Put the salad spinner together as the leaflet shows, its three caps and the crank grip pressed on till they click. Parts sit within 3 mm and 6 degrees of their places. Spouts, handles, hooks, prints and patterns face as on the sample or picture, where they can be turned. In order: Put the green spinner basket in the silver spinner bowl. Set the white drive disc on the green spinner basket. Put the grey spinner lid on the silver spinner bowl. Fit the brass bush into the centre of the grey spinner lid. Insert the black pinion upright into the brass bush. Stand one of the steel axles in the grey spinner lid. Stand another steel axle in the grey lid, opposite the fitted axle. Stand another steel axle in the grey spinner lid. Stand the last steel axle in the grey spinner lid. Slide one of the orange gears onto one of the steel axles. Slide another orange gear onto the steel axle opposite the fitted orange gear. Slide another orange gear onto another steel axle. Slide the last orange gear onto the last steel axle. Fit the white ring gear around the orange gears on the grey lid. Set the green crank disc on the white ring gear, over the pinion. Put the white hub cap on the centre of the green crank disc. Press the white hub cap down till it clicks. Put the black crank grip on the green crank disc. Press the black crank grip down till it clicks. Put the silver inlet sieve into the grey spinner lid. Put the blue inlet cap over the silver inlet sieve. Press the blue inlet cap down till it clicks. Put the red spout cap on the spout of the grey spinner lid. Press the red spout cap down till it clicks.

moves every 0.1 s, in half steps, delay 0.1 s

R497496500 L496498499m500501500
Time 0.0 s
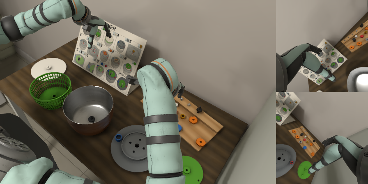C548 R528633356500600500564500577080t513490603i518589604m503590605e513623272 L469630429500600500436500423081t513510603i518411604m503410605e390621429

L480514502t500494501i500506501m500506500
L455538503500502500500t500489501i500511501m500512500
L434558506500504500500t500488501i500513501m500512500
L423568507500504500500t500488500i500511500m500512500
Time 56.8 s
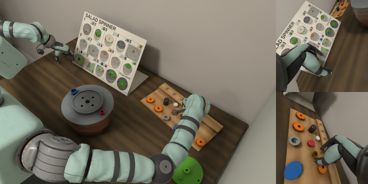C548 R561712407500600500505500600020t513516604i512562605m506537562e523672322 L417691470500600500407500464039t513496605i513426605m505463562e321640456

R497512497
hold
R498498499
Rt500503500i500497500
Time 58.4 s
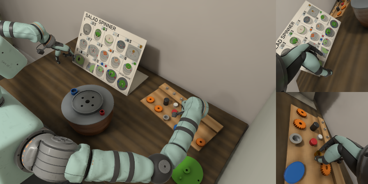C548 R560716407500600500505500600010t513522604i513553605m506537560e522673322 L417691470500600500407500464039t513496605i513426605m505463562e321640456

R479448497500488500500
R446446496500484500500t500502500
R415452495500478500500i500499500
R406456493502476501500t500502501i500497501m500500503
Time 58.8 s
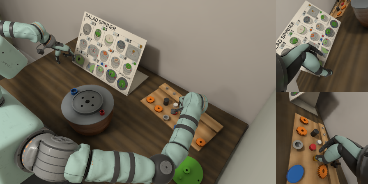C548 R555708407501600500498500600005t513526604i513550605m506537559e523670320 L417691471500600500407500464039t513496605i513426605m505463562e321640456

R440472496500484503500t500503501
R480490499t500504500i501495500
R497498500t500506500i501494499
Rt500506500i501495499
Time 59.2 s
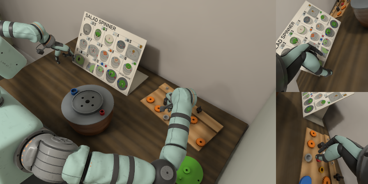C548 R542702407500600500486500599001t513529605i513547606m506537562e524669316 L416691470500600500407500464039t513496605i513426605m505463562e321640456

Rt500505500
Rt500505500
R514498496500504500500t500501500i500501501
R538502496500510500500t500493500i499509501
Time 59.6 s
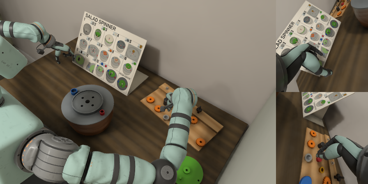C548 R542703407500600500486500599000t513533605i514544605m506537562e524669316 L417691470500600500407500464039t513496605i513426605m505463562e321640456

R559504495501516498500t500485499i499516500
R575506493501520498500t500484499i499516499
R562514492501520498500
R536526494500516497500
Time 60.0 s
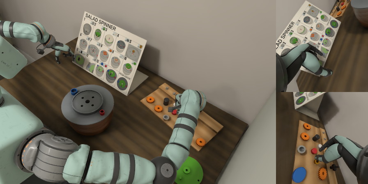C548 R552704406500600500495500600008t513525605i513554606m506537562e524669318 L417691471500600500407500464039t513496605i513426605m505463562e321640456

R517522496498510499500
R505506497
hold
R498496499
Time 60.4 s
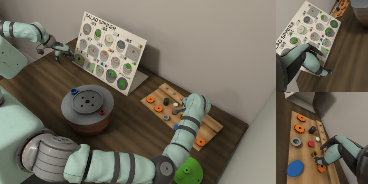C548 R560709405500600500505500600020t513517604i513562605m506537562e523670319 L417691470500600500407500464039t513496605i513426605m505463562e321640456

hold
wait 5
R499514507501502498500
R500530513
R499532510
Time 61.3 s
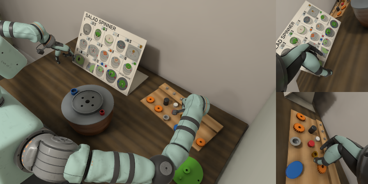C548 R560711406500600500506500600020t513517604i513562605m506537562e523671320 L417691470500600500407500464039t513496605i513426605m505463562e321640456

R499524502500500500500
R498512499
hold
hold
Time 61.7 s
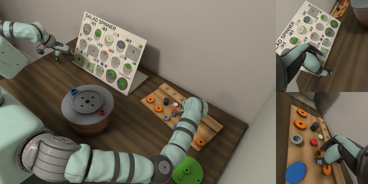C548 R560716407500600500506500600020t513517604i513562605m506537562e522674322 L417691470500600500407500464039t513496605i513426605m505463562e321640456

Rt500503500i500498500
Rt500505500i500496500
hold
Rt500504500i500496500
Rt500503500i500496500
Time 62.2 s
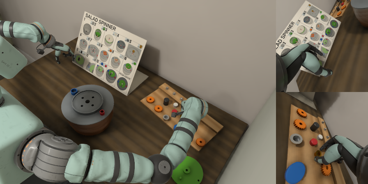C548 R560716407500600500506500600014t513521604i513558605m506537562e522674322 L417691470500600500407500464039t513496605i513426605m505463562e321640456

Rt500503500i500496500
Rt500504500i500496500
Ri500496500
Rt500501499i500498499
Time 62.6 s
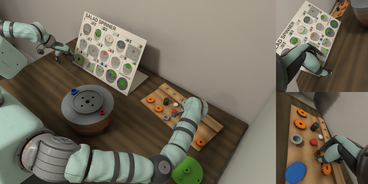C548 R560716407500600500506500600010t513523604i513555605m506537562e522674322 L417691470500600500407500464039t513496605i513426605m505463562e321640456

Rm500500498
hold
Rt500503500i500498500m500500498
Rm500500498
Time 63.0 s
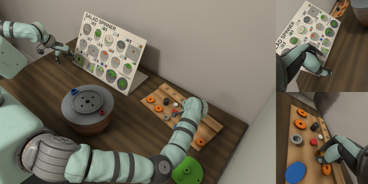C548 R560716407500600500506500600010t513523604i513555605m506537561e522674322 L417691470500600500407500464039t513496605i513426605m505463562e321640456

hold
hold
R491472498500494500500
R479448497500488500500
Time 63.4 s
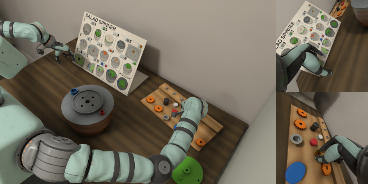C548 R560716407500600500505500600009t513524604i513555605m506537559e522674322 L417691470500600500407500464039t513496605i513426605m505463562e321640456

R446446496500484500500i500498500
R416452494500478500500t500501500i500498500
R423464495500480500500t499503500i500497500m499500503
R460482497t500504500i501496500
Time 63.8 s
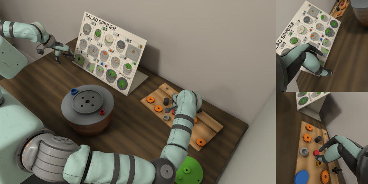C548 R547705407501600500491500600005t513526604i513552605m506537559e523670317 L417691470500600500407500464039t513496605i513426605m505463562e321640456

R490496499500498503500i501496500
Rt500504500i500496500
R500498497i500496500
Rt500504500i500496500
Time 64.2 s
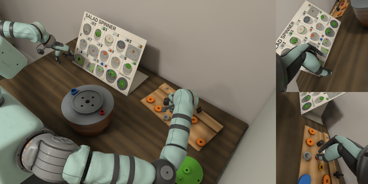C548 R544704407500600500489500599000t513530604i514547605m505537562e524669316 L417691471500600500407500464039t513496605i513426605m505463562e321640456

Rt500504500i501495500
Rt500501500i500498500
R513498498500504500500t500492500i499509500
R532500496500508500500t500486500i499515499
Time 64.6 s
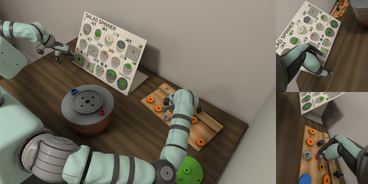C548 R544704406500600500489500599000t513533604i514544606m505537562e524669316 L417691470500600500407500464039t513496605i513426605m505463562e321640456

R552502495500512500500t500485500i499517499
R565504492500516500500
R553512493500516500500
R530524496500514497500
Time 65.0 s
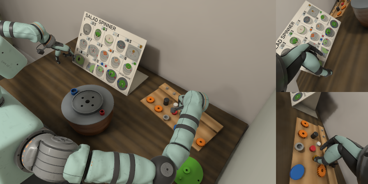C548 R557705405499600500499500600018t513518604i513561605m505537562e524669318 L417691470500600500407500464039t513496605i513426605m505463562e321640456

R513520498500510497500
hold
hold
hold
hold
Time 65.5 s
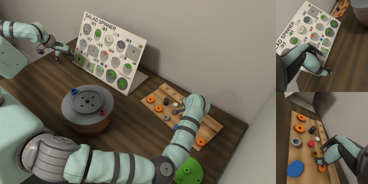C548 R560709405500600500505500600020t513517604i513562605m505537562e523670319 L417691470500600500407500464039t513496605i513426605m505463562e321640456

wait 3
R499514507
R500530516
R498532511
R499526502
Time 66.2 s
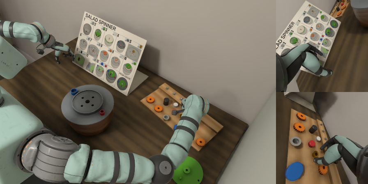C548 R560713407500600500505500600020t513517604i513562605m505537562e523672322 L417691470500600500407500464039t513496605i513426605m505463562e321640456

R500512497
hold
hold
Rt500505500i500496500
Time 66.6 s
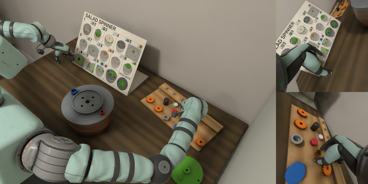C548 R560717408500600500505500600020t513517604i513562605m505537562e522674322 L417691470500600500407500464039t513496605i513426605m505463562e321640456

hold
Rt500505500i500496500
Rt500504500i500496500
Rt500504500i500496500
